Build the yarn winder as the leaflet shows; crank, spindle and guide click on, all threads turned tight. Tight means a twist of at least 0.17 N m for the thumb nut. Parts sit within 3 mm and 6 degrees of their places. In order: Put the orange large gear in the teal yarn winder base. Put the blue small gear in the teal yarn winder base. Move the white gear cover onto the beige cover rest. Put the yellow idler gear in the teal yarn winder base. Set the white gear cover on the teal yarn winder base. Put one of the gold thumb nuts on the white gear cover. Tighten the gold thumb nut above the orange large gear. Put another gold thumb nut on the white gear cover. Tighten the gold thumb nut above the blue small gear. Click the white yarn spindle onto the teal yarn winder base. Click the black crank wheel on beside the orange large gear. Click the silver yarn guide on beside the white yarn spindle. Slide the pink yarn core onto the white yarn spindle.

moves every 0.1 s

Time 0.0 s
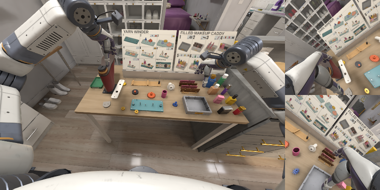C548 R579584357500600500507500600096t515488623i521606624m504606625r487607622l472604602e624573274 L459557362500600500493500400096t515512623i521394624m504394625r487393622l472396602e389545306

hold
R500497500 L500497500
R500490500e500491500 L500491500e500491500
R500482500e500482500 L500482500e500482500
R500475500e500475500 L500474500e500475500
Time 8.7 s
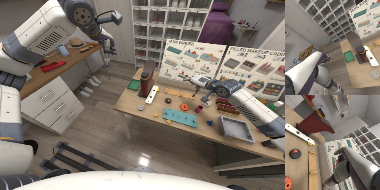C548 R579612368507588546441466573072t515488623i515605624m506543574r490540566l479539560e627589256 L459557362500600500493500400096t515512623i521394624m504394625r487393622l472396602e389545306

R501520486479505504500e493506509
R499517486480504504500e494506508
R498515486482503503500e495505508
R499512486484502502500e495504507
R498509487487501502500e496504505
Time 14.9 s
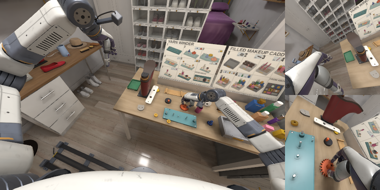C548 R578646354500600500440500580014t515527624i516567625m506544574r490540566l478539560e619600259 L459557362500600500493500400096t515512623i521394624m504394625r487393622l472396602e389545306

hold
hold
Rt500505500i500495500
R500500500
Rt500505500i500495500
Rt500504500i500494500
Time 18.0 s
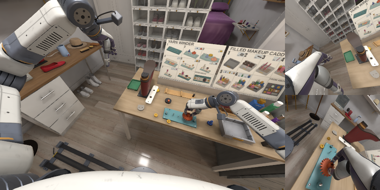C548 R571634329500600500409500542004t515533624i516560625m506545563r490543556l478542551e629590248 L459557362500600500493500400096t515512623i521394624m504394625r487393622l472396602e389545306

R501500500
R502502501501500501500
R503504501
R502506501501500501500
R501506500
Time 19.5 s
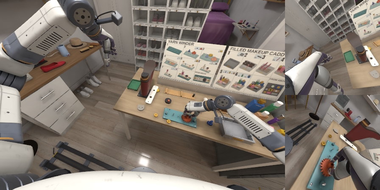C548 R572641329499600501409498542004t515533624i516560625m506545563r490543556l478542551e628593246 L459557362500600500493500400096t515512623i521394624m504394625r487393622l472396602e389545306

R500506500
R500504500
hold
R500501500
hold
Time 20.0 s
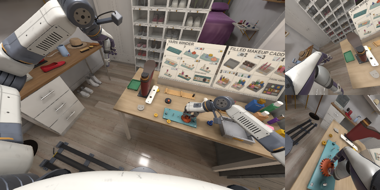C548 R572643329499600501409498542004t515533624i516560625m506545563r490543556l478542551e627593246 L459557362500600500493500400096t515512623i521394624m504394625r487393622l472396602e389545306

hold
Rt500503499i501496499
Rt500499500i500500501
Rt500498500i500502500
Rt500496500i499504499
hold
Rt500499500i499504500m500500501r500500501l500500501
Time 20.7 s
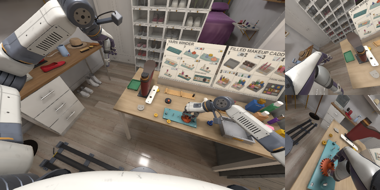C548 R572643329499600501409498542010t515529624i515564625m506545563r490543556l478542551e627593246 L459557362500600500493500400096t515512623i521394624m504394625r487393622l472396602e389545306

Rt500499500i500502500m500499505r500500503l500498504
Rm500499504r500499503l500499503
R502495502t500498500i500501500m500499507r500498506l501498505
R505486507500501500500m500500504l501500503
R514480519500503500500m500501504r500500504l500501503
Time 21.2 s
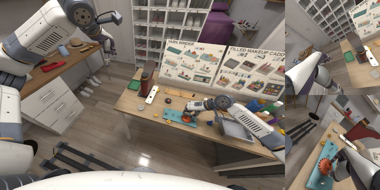C548 R573640331499600501410498543013t515527624i515567625m507544570r490540563l478540557e627593247 L459557362500600500493500400096t515512623i521394624m504394625r487393622l472396602e389545306

R525479534500505500500m500500502r500500502l500500502
R536483542499508500500m500500502r500500502
R544487544499510500500m500500502r500500502
R550491530500513499500l501500501
R553495505500514499500m499500502r500500501
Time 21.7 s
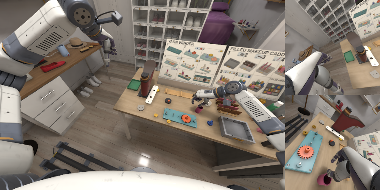C548 R593633347499600500418499557013t515527624i515567625m507544573r490541566l479540559e625592256 L459557362500600500493500400096t515512623i521394624m504394625r487393622l472396602e389545305

R550499478500515499500l501499501
R541504456500513499500m500500501e527467446
R529508448500510499500
R519510451500508500500
R511511462500505500500
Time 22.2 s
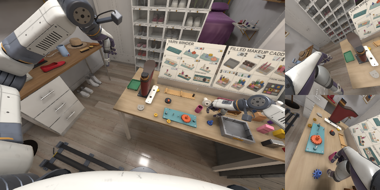C548 R610635328500600500430500572013t515527624i515567625m506544574r490540566l479539560e636575235 L459557362500600500493500400096t515512623i521394624m504394625r487393622l472396602e389545306

R507512475499503500500
R504510486
R502506494500501500500
hold
hold
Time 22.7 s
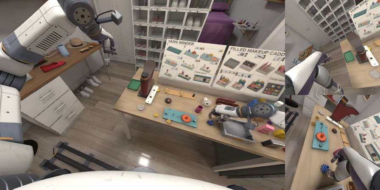C548 R611638322500600500432500573013t515527624i515567625m506544574r490540566l479539560e638565229 L459557362500600500493500400096t515512623i521394624m504394625r487393622l472396602e389545306

hold
R500510500
R501519499
R501521498
R501516499
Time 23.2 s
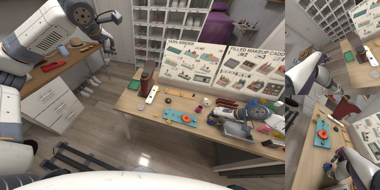C548 R611645322500600500432500573013t515527624i515567625m506544574r490540566l479539560e637569229 L459557362500600500493500400096t515512623i521394624m504394625r487393622l472396602e389545306

R500510500
hold
hold
Rt500503500i500496500
hold
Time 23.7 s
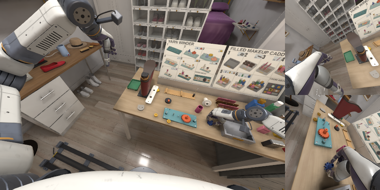C548 R611646322500600500432500573011t515528624i515565625m506544574r490540566l479539560e637571230 L459557362500600500493500400096t515512623i521394624m504394625r487393622l472396602e389545306

Rt500503500i500495500
Rt500503500i500495500
Ri500495500
Rt500503501i501495500
Rt500503501i501495500
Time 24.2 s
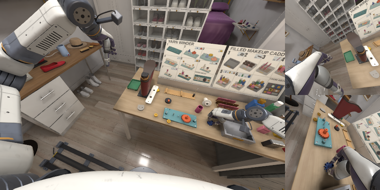C548 R611646322500600500432500573004t515532625i516558626m506544574r490540566l479539560e637571230 L459557362500600500493500400096t515512623i521394624m504394625r487393622l472396602e389545306

Rt500499500i500498500
Rt501506497i501493497m500500499r500500499l500500499
Rt501514495i502486494m500500497r500500497l500500497
Rt502519494i503483493l501500497
Ri503485494m500500497r500500497
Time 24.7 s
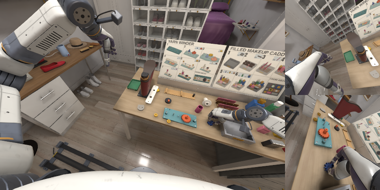C548 R611646322500600500432500573001t514533624i516556625m507544572r490540563l479539557e637571230 L459557362500600500493500400096t515512623i521394624m504394625r487393622l472396602e389545306

Ri503484494m500500497r500500497l501501497
Rt503511497i502489496m500500497
Rt503506499i500493498m500500497r500500497l500500498
Rt503506498m500500497r500501497l500500498
R499496500t502507498m500500497l500500498
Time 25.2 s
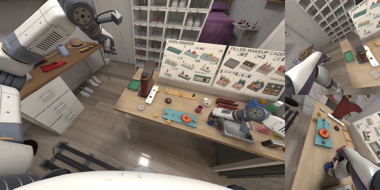C548 R611646322500600500432500573003t515533624i516556625m507544567r490541559l479540553e637571230 L459557362500600500493500400096t515512623i521394624m504394625r487393622l472396602e389545306

R498488500i501493498m500500497r500501497l500501498
R490479503
R477472506m500501498r500501498l500501499
R463471509500499500500
R453475510
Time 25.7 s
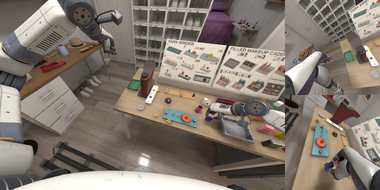C548 R603636324501600500432500573003t515533624i516556626m507545564r490542556l478541551e638568231 L459557362500600500493500400096t515512623i521394624m504394625r487393622l472396602e389545306

R447481512500499501500
R445485513500499501500
R444489513
R443493513500499500500
R443496513
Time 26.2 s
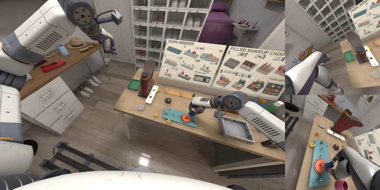C548 R576629330500600500430500572003t515533624i516556626m507545564r490542556l478541551e632585242 L459557362500600500493500400096t515512623i521394624m504394625r487393622l472396602e389545306

R445499513500498500500
R449503511
R456507510
R468510507
R481511504
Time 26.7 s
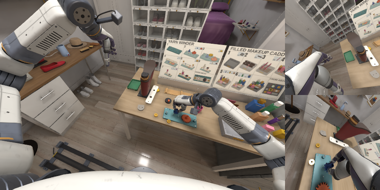C548 R553632335500600500429500571003t515533624i516556626m507545564r490542556l478541551e621599256 L459557362500600500493500400096t515512623i521394624m504394625r487393622l472396602e389545306

R492510501501500500500
R497506500
hold
hold
hold
R501500500500502501500
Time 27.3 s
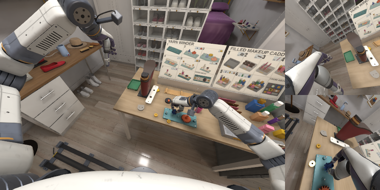C548 R551634336500600501429500571003t515533624i516556626m507545564r490542556l478541551e620601257 L459557362500600500493500400096t515512623i521394624m504394625r487393622l472396602e389545306

R502501500500507502500
R502502500501511503500
R502502500501513503500
R502503500501510502500
R501504500
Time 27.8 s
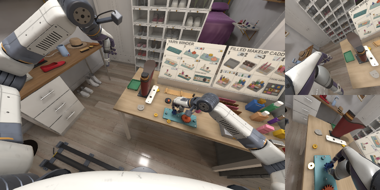C548 R552635336496600502442496581003t515533624i516556626m507545564r490542556l478541551e620602253 L459557362500600500493500400096t515512623i521394624m504394625r487393622l472396602e389545306

R500506500
R500506500
R500506500
R500506500
R500506500
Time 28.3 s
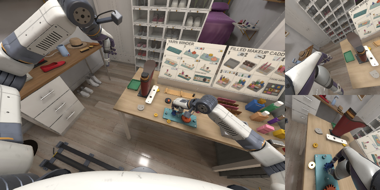C548 R552638336496600502442496581003t515533624i516556626m507545564r490542556l478541551e619603253 L459557362500600500493500400096t515512623i521394624m504394625r487393622l472396602e389545306

R500506500
R500506500
R500505500
R500505500
R500505500
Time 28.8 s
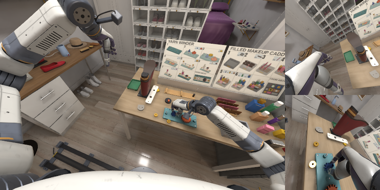C548 R552641336496600502442496581003t515533624i516556626m507545564r490542556l478541551e619604252 L459557362500600500493500400096t515512623i521394624m504394625r487393622l472396602e389545306

R500506500
R500506500
R500505500
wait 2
Rt502506498i501495498r500501500l500501500
Rt500502499i500498499
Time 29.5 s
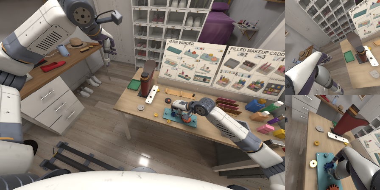C548 R552643336496600502442496581004t515532624i516557625m507545564r490543556l478542551e619605251 L459557362500600500493500400096t515512623i521394624m504394625r487393622l472396602e389545306

Rt500499500i500501500r500499500l500499500
Rt500497500i500503500r500499500l500499500
Rt500495500i499505500
Rt500495500i499508500m500501503r500500503l500500503
Rt500499500i499506500m500499506r500499504l501499503
R500500500i500503500m500499504r500499507l501499506
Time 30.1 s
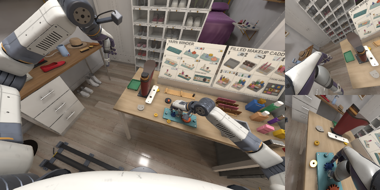C548 R552643336496600502442496581012t515527624i515565625m507545568r491541560l478540554e619605251 L459557362500600500493500400096t515512623i521394624m504394625r487393622l472396602e389545306

R499499500500501500500t500496501i500507500m500497505
R498491502500502500500t500483501i500518500m500499504r500500504l500500504
R494482505500505500500t500479500i500521500m499500505
R483477515500513500500r500500502
R469479525499521499500
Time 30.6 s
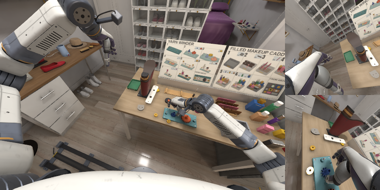C548 R547636339496600502452496588043t515507624i515587626m506543574r491540566l478540559e616606255 L459557362500600500493500400096t515512623i521394624m504394625r487393622l472396602e389545306

R459485533499528499500t500498500
R454490537499532499500
R453496538499534499500
R453501538499534499500
R454507537499533498500
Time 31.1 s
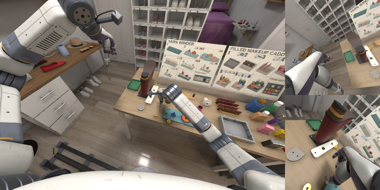C548 R526634357498600501504499600044t515506624i515587625m506544574r491540566l478540559e586616278 L459557362500600500493500400096t515512623i521394624m504394625r487393622l472396602e389545306

R456511535499531498500
R462516529499526499500
R472519522500520499500
R483519514500513499500
R492517507
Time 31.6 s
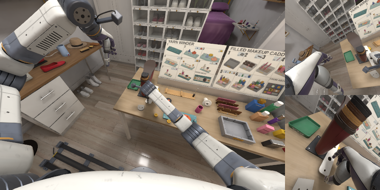C548 R512641369500600499539500592044t515506624i515588625m506544574r491540566l478540559e559615289 L459557362500600500493500400096t515512623i521394624m504394625r487393622l472396602e389545306

R497510503501502500500
hold
hold
hold
R500502499
R500503499501500499500
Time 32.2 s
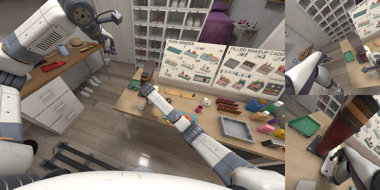C548 R511643369500600500540500592044t515506624i515588625m506544574r491540566l478540559e558616288 L459557362500600500493500400096t515512623i521394624m504394625r487393622l472396602e389545306

R500504499502500499500
R500505499502500499500
R500505498
R500505499501500500500
R500505500
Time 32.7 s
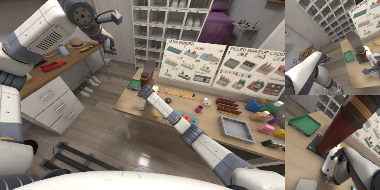C548 R511645369501600503540497592044t515506624i515588625m506544574r491540566l478540559e558617287 L459557362500600500493500400096t515512623i521394624m504394625r487393622l472396602e389545306

R500505500e503499500
R500505500
R500505501
R499505500
R499505500
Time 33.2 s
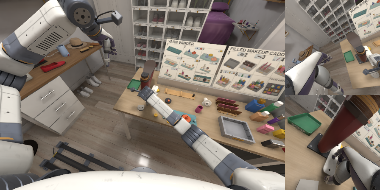C548 R511648369501600503540497592044t515506624i515588625m506544574r491540566l478540559e559617287 L459557362500600500493500400096t515512623i521394624m504394625r487393622l472396602e389545306

R500504500
hold
hold
Rt500505500i500495500
hold
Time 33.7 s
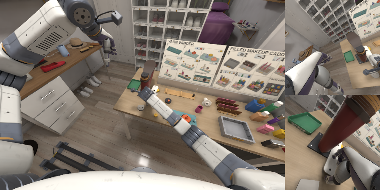C548 R511649369501600503540496592043t515507624i515587625m506544574r491540566l478540559e559618286 L459557362500600500493500400096t515512623i521394624m504394625r487393622l472396602e389545306

Ri500495500
Rt500504500i500495500
Ri500495500
Rt500498500i500495500
Rt501502500i501496500
Rt501510499i502490499m501500497r500500497l501500498
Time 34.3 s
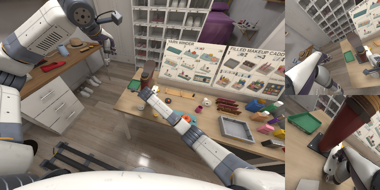C548 R511649369501600503540497592037t515510625i514582625m506544574r491540566l478540559e559618286 L459557362500600500493500400096t515512623i521394624m504394625r487393622l472396602e389545306

Rt501518498i502484498
Ri502484498m500500497r500500497l501500497
Rt501519498i502481498m500500497r499500497
Rm500500497l500500498
Rm500500497r500500497l500500498
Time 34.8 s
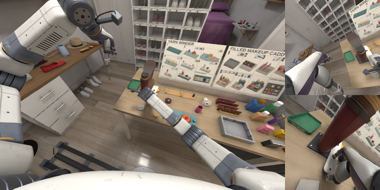C548 R511649369501600503540496592034t515514625i515581625m506544569r490540561l479540555e559618286 L459557362500600500493500400096t515512623i521394624m504394625r487393622l472396602e389545306

Rt500517497i502481497m500500497l500500498
Rm500500497r500501497l500501498
hold
R499499500m500500497r500501498l500501498
R499497500
R500494500t501518498m500501498r500501498
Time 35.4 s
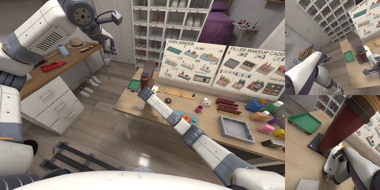C548 R511649369501600503540496592034t515513624i515580625m506544564r490541557l478541552e559618287 L459557362500600500493500400096t515512623i521394624m504394625r487393622l472396602e389545306

R501492500
R503489499
R505488499
R507488498
R507489498
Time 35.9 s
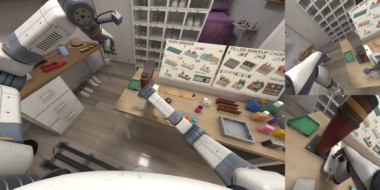C548 R513644368501600503540497592034t515513624i515580625m506545563r490542556l478541551e560617287 L459557362500600500493500400096t515512623i521394624m504394625r487393622l472396602e389545306

R506492497
R506495498
hold
hold
hold
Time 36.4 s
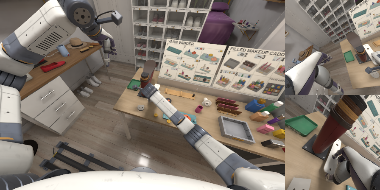C548 R515642368501600503540497592034t515513624i515580625m506545563r490542556l478541551e562617287 L459557362500600500493500400096t515512623i521394624m504394625r487393622l472396602e389545306

R508493497500495499500
R519488494500490499500
R534487491501484500500
R544491489501479500500e556498482
R550494490500476499500e563493478
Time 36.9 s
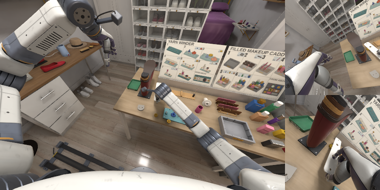C548 R529637364501600504517496598034t515513624i515580625m506545563r490542556l478541551e577617283 L459557362500600500493500400096t515512623i521394624m504394625r487393622l472396602e389545306

R550496493500475499500e560488478
R550498497500475500500
R550500500500474500500
R550502505501474500500
R550503509501474500500
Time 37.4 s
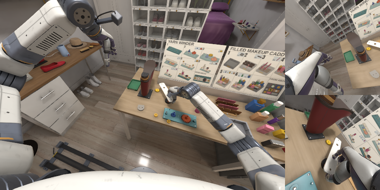C548 R553637364501600505473495596034t515513624i515580625m506545563r490542556l478541551e603609272 L459557362500600500493500400096t515512623i521394624m504394625r487393622l472396602e389545306

R548504514501473500500
R546504519501473500500
R543507524501473500500
R540509527501473500500
R536512529501473500500
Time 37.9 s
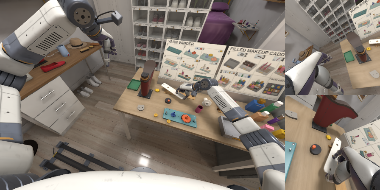C548 R575640374499600506433495574034t515513624i515580625m506545563r490542556l478541551e611599275 L459557362500600500493500400096t515512623i521394624m504394625r487393622l472396602e389545306

R530513528501475501500
R520514521501481501500
R511513513501489500500t502518497r499501499l500501499
R505509505501495499500
hold
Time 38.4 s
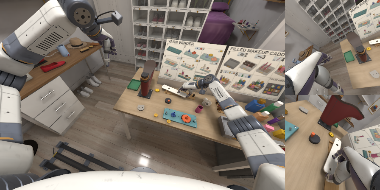C548 R582646382496600506418493557034t516514624i515580625m506545563r490543556l478542551e602595287 L459557362500600500493500400096t515512623i521394624m504394625r487393622l472396602e389545306

R501501500
hold
hold
hold
R500501500499500501500
R501502500499500502500
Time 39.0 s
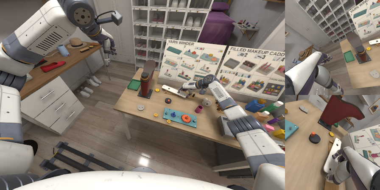C548 R582646382496600506418494557034t516514624i515580625m506545563r490543555l478542550e602595288 L459557362500600500493500400096t515512623i521394624m504394625r487393622l472396602e389545306

R500503500499500502500
R500504500499500502500
R499504500
R500504500
R500504500
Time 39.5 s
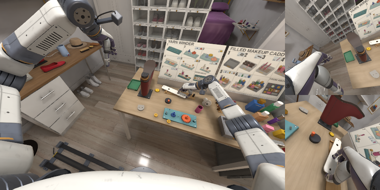C548 R582648382494600505418492557034t516514624i515580625m506545563r490543555l478542550e601595289 L459557362500600500493500400096t515512623i521394624m504394625r487393622l472396602e389545306

R500503500
R500500500
hold
hold
hold
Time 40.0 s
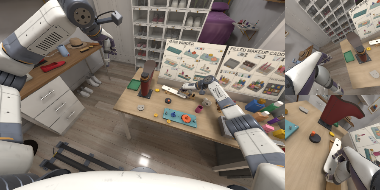C548 R582648382494600505418492557034t516514624i515580625m506545563r490543555l478542550e600595289 L459557362500600500493500400096t515512623i521394624m504394625r487393622l472396602e389545306

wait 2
Rt501511499i501489499
Rt500502500i500498500
Rt500498500i500502500
Rt500496500i500503500
Rt500495500i500504500m500500502r500499502l500499501
Rt500495500i500504500m500499506l501497503
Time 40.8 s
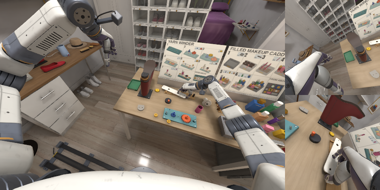C548 R582648382494600505418492557041t516509624i515585625m506544564r490542556l478541551e600595289 L459557362500600500493500400096t515512623i521394624m504394625r487393622l472396602e389545306

Rt500498500i500502500m500500506r500500505l500499504
Rm500500506r500499504l500500505
R501496500i500499500m500500505r500499506l501499505
R501487499t499500500m500499504r500499505l501500503
R494479502500503499500t499505500i499495500m500500503r500499504l501499503
